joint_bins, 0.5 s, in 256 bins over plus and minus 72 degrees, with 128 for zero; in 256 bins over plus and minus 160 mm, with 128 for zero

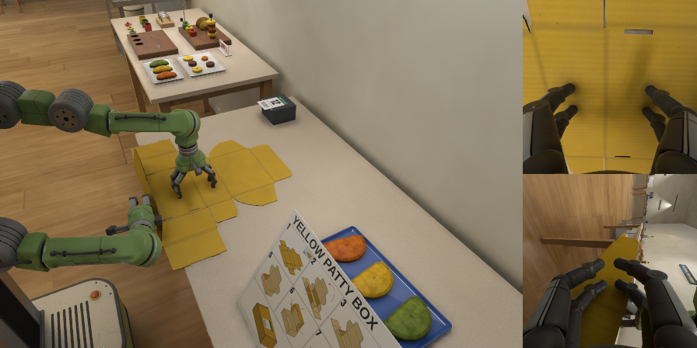R joints 21 -25 52 61 114 -127 -51, 433 -91 863, 14 93 -35, 5 35 94, 12, tips 18 -15 147, 18 14 147, -18 15 147, -18 -12 146. L joints -22 37 33 17 33 -104 55, 611 -22 817, 0 -1 -100, -100 -1 0, 100, tips 18 58 147, 18 -58 147, -18 -59 146, -18 60 146. Torso joints 693. Base. Camera 428 -913 1618, 33 69 -65, 90 -44 0

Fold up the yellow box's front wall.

139 128 136 111 145 100 157 40 128 125 128 128 131 128 128 131 127 128 125 127 128 128 128 128 128 128 128 203 128 128 128 128 128 128 128 128 128 128 127 128 128 128 128 128
